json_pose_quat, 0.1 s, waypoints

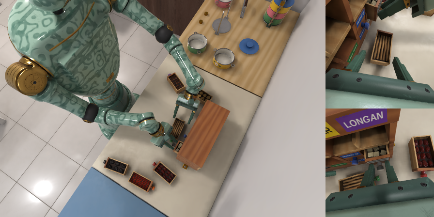R 581 -116 83, 66 0 -75, 0 -100 0, 28. L 554 27 66, 8 -72 -68, -99 -11 -1, 72. Base. Camera 656 -298 1090, -20 30 -93, 86 51 -2
{"right": {"position": [0.581, -0.116, 0.083], "rotation": [0.002, 0.936, 0.002, 0.351], "gripper": 0.028}, "left": {"position": [0.554, 0.027, 0.066], "rotation": [0.264, 0.682, -0.614, 0.297], "gripper": 0.072}, "base": [0.000, 0.000, 0.000]}

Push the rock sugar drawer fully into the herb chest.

{"right": {"position": [0.589, -0.116, 0.084], "rotation": [0.002, 0.936, 0.002, 0.352]}, "left": {"position": [0.554, 0.027, 0.067], "rotation": [0.264, 0.684, -0.612, 0.297]}, "base": [0.000, 0.000, -0.001]}
